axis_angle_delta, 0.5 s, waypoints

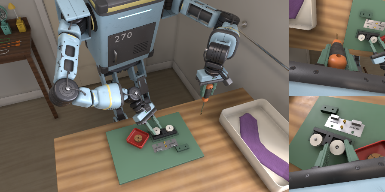R 459 -81 44, 67 26 -70, 36 -93 1, 37. L 526 130 248, -1 1 -100, -28 -96 0, 31. Base. Camera 993 -450 942, -61 35 -72, 51 86 -1

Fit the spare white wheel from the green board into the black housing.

right position: 0.1 0.0 -1.1; gripper: 2.7
left position: 0.0 0.0 0.0; gripper: 0.0
base: 0.0 0.0 0.0
